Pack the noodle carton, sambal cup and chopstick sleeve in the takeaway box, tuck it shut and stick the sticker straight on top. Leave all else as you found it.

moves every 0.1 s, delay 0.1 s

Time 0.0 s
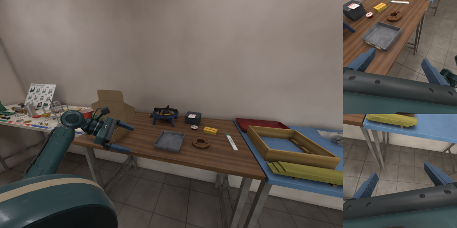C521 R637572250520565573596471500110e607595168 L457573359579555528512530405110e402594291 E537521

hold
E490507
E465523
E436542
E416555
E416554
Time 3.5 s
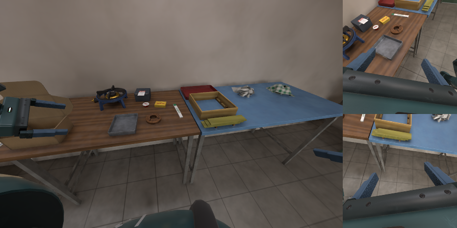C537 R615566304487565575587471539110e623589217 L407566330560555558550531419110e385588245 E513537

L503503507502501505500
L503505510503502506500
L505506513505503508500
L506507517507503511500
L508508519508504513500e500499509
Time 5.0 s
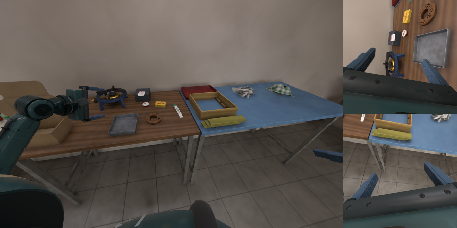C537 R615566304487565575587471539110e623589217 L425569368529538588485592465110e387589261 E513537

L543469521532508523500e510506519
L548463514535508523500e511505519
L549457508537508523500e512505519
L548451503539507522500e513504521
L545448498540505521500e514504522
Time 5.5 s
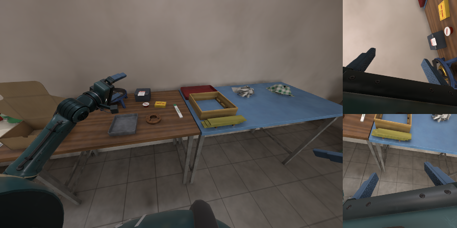C537 R615566304488565575587471539110e623589217 L451546376536486592441573534110e393591272 E513537

L543448492541505520500e515503523
L545450486542505520500e515501524
L549456479542505521500e516499525
L555464471542505523500
L560474464542506525500
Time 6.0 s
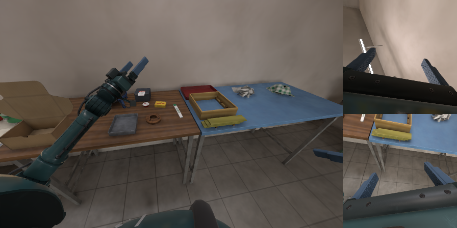C537 R615566304487565575587471539110e623589217 L475524368556447564429510570110e402591285 E513537

L564486460542507527500e517493525
L565499458542507528500e518492525
L565513459540508530500e518490525
L561525461539508531500e517488524
L555536466538508532500e516486523
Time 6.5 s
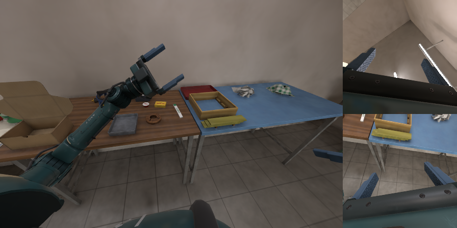C537 R615566304487565575587471539110e623589217 L510525346589458514457427553110e411587298 E513537

L548545472537508532500e516484522
L540551480535508532500e516483520
L530554488533507533500e515482519
L521555496531506533500e514482518
L512554504530505533500e514481517
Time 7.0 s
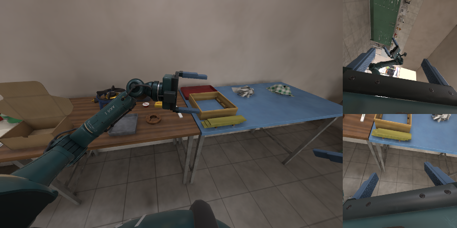C537 R615566304487565575587471539110e623589217 L531554337597524491523403491110e420578309 E513537

L504549511528504532500e513481515
L497544517526503531500e512481513
L491538521523501529500e512482512
L486531524522500528500e511481511
L482523526520500527500e510483509
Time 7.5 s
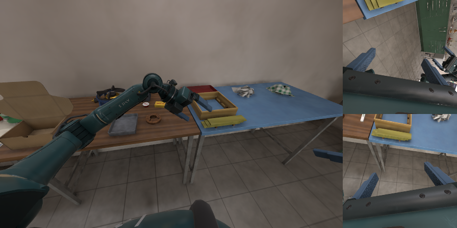C537 R615566304487565575587471539110e623589217 L528575347569572509567443452110e426569316 E513537

L481516526517499524500e510484508
L481511524515498522500e509486507
L481506523514498519500e507486506
L483502520512498517500e507487505
L484500517510497515500e506489504
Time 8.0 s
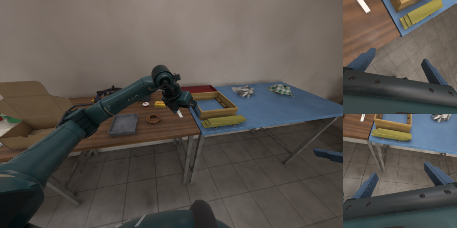C537 R615566304487565575587471539110e623589217 L519580358540587530581481445110e431561319 E513537

L486499514508497512500e506492503
L489498510506498509500e504495502
L492498507505499506500
L496499504503499503500
L498500502
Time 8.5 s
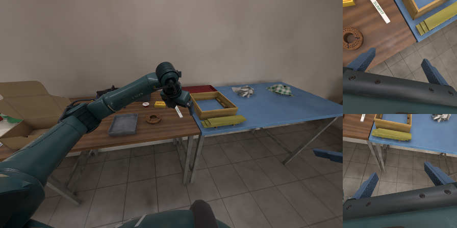C537 R615566304487565575587471539110e623589217 L513579363526588540585500447110e432558320 E513537

hold
L500500500
hold
R500500500500500500460
R495500503499502501460
R488501507497504501460 L500500500500500501500
R477504514494507502460
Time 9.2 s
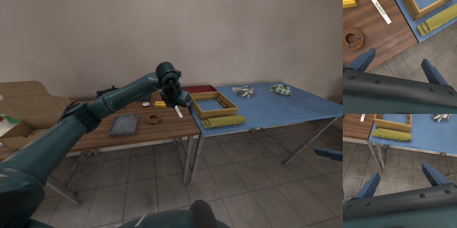C537 R613566306489567574589473538087e624587218 L513579363525588540585500447110e432558320 E513537

R467507519491511504460 L500500500500500500500
R461514522490513504460e514476529
R460522522490513504500e503489540
R462530522490513505500e492504545
R464534521490512505500
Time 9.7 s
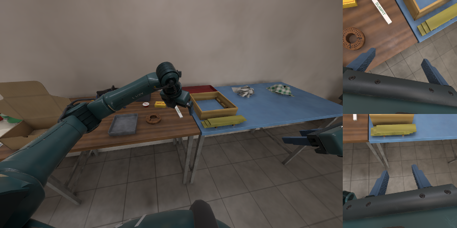C537 R593576317499579562597485520042e627580235 L513579363525588540585500447110e432558320 E513537

R468537519491511504500e486509535
R472537516492510503500e487508526
R479531511494508503500e490505517
R486522507496505502500e496500510
R493512503e500497504
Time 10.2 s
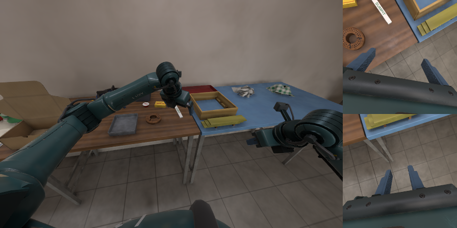C537 R580593324504586551600492505038e621583248 L513579363525588540585500447110e432558320 E513537

R498504501
R499500500500500501500
hold
R500500500
B504499504
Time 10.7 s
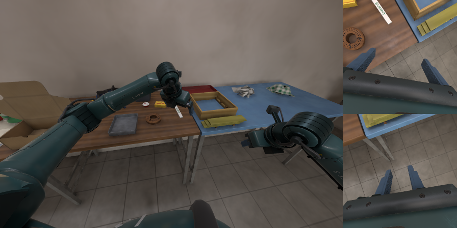C537 R579594324504586550600493505038e621583248 L513579363525588540585500447110e432558320 E513537

B514497512
B525494523
B537492533
B546490541
B554488548
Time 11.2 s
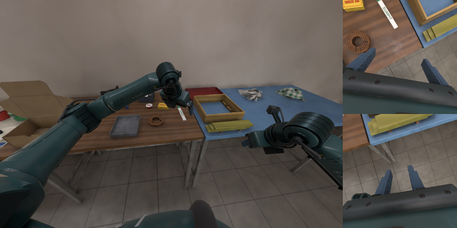C537 R579594324504586550600493505038e622583253 L513579363525588540585500447110e432558322 E513537

B560487554
B563487557
B566488559
B565488559
B562488556
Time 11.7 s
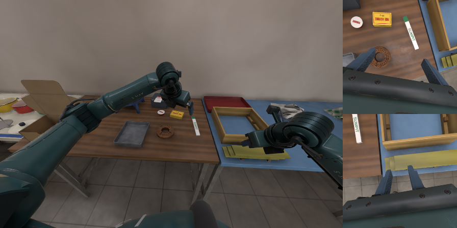C537 R579594324504586550600493505038e622583254 L513579363525588540585500447110e432558322 E513537

B557488551
B550490545
B542491538
B531493529
B521495520
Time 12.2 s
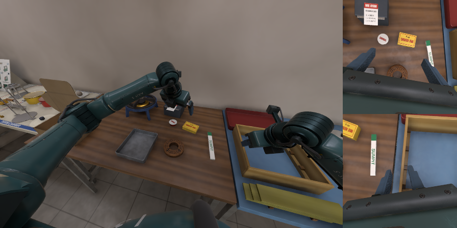C537 R579594324504587550600493505038e621583248 L513579363525588540585500447110e432558320 E513537

B510498509
hold
hold
hold
hold
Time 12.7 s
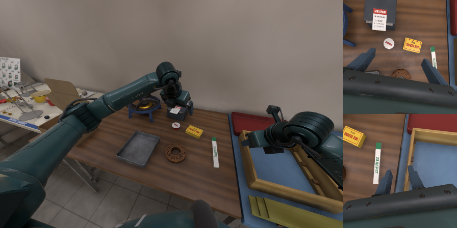C537 R579594324504586550600493505038e621583248 L513579363525588540585500447110e432558321 E513537

hold
hold
R495502503499502501500 L499506502500500500494
R488505506497504501500e493499516 L497514505499500501500
R479510511494506502500e491494526 L493525510498500501500
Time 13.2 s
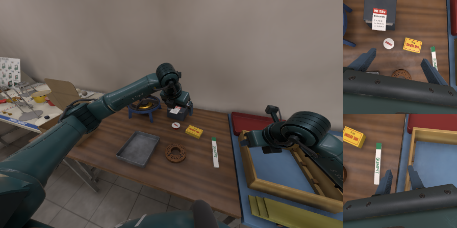C537 R577595325504587548600494502038e620583251 L512582364525588540585500447104e432559320 E513537

R474516516492509503500e487491533 L492533513497500501500
R471521519492511504500e484491534 L491538513497500502500
R470524519492511504500e482492532 L491536513498500502500
R471525517492510503500e479496529 L493527510498500501500
R474524515493509503500e477502523 L496518507
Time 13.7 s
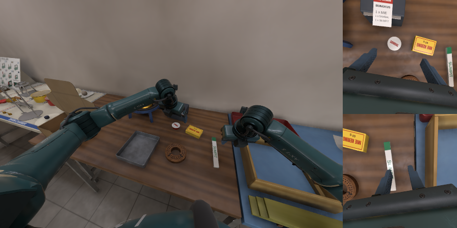C537 R562606334507594533599499484038e611579269 L508599370522591535585500447104e430565318 E513537

R480518510495506502500 L498508503
R487512506497504502500 L500502501500500501500
R494505503
R498502501
R500500500500500500500
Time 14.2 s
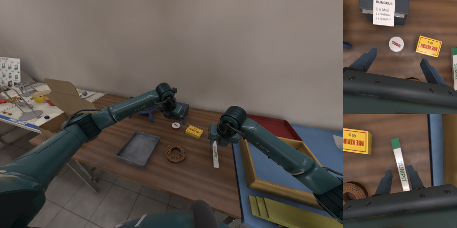C537 R556612338506596528597500477038e604581273 L508602371521591535585500447104e431566318 E513537

hold
R500500499
R500503498
R500508496
R500514495
R500517496500499500500
R501518499
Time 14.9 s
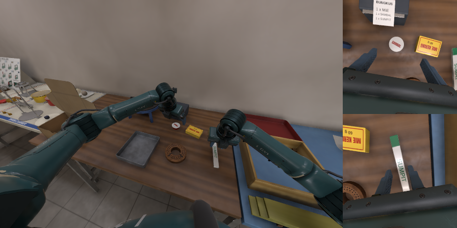C537 R555617336506596528598500478038e605583271 L508602371521591535585500447104e431566318 E513537

R501517501
R501514502
R500508502
R500503502
hold
